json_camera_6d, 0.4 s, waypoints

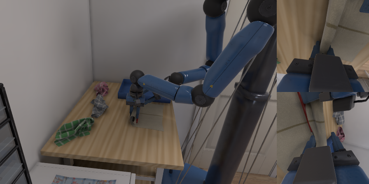R 28 37 1080, -82 48 31, -57 -76 -31, 56. L -22 128 999, -7 90 44, 99 10 -4, 23. Base. Camera 583, 6 -90 -44
{"right": {"position": [0.028, 0.037, 1.080], "rotation": [-0.090, 0.430, -0.898, -0.570, -0.761, -0.308], "gripper": 0.056}, "left": {"position": [-0.022, 0.128, 0.999], "rotation": [0.086, -0.433, 0.897, 0.993, 0.105, -0.045], "gripper": 0.023}, "base": [0.000, 0.000, 0.000]}

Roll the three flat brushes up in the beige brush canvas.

{"right": {"position": [0.026, 0.028, 1.075], "rotation": [-0.090, 0.430, -0.898, -0.728, -0.644, -0.236], "gripper": 0.062}, "left": {"position": [-0.024, 0.128, 1.000], "rotation": [0.087, -0.437, 0.895, 0.950, 0.306, 0.057], "gripper": 0.020}, "base": [0.000, 0.000, 0.000]}
